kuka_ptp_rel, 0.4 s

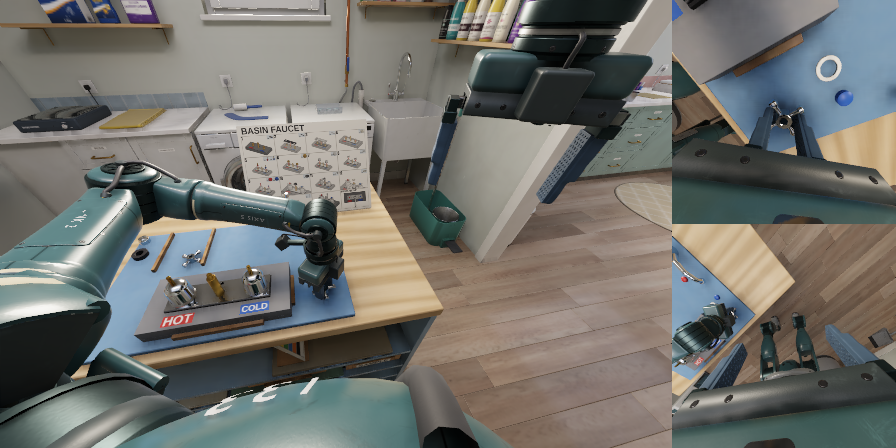R joints 128 25 -94 95 -55 99 -108, 388 -66 358, 0 0 -100, 0 -100 0, 110. L joints 82 44 -99 116 -102 79 -25, 386 155 28, 0 0 -100, 99 -15 0, 30. Torso joints 416. Base. Camera 109 28 493, 71 25 -66, 33 -94 0

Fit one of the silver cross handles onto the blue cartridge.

L: PTP_REL {A1 0.57, A2 0.16, A3 0.47, A4 0.38, A5 0.71, A6 0.61, A7 0.03}
L: GRIP(20.3)
